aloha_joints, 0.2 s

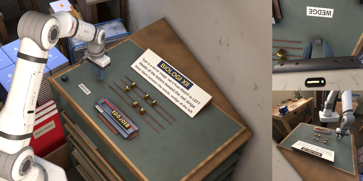R joints -3 37 98 0 46 17, 620 27 50, 0 0 -100, 25 97 0, 32. Torso joints 485. Camera -234 -567 1092, 60 29 -75, 44 -90 0
[-0.048, 0.637, 1.703, 0.000, 0.800, 0.297, 0.29, 0.485]

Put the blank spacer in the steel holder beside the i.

[-0.050, 0.652, 1.710, 0.000, 0.778, 0.299, 0.29, 0.485]
